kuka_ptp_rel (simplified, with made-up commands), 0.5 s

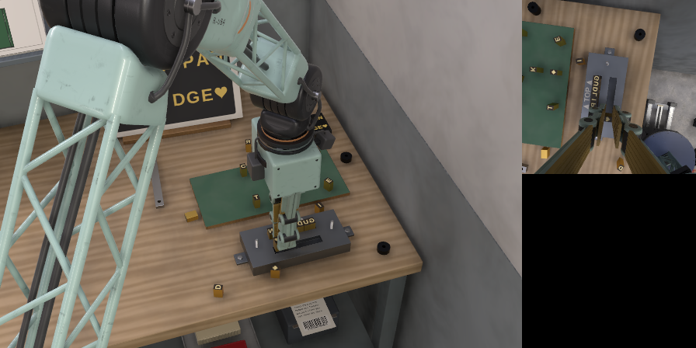R joints -10 34 108 1 38 46, 748 129 66, 1 1 -100, -59 -80 -1, 15. Torso joints 17. Base. Camera 30 -366 1077, 57 43 -70, 59 -81 -1

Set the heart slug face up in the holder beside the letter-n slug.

PTP_REL {A1 -0.09, A2 0.58, A3 0.66, A4 0.02, A5 -1.25, A6 0.07}
GRIP(0.0)
